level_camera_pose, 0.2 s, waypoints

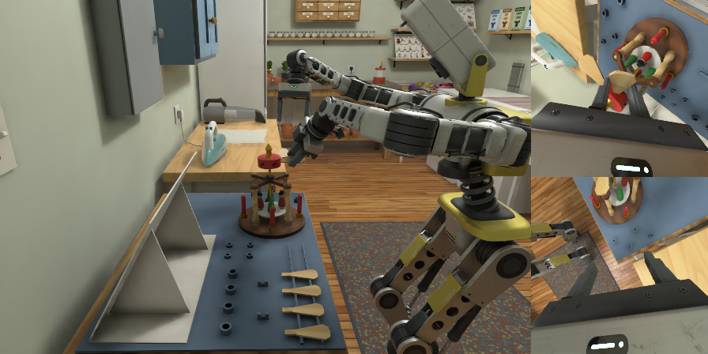R 95 265 1280, -8 94 -33, -97 0 25, 83. L 79 334 1040, -46 76 45, 3 52 -85, 30. Base. Camera 562, 0 35 94, 100 0 0
R524566570492594467403500525083 L520583510454576545503552415030 B500500500

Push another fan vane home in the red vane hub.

L520583513447576537517553417000
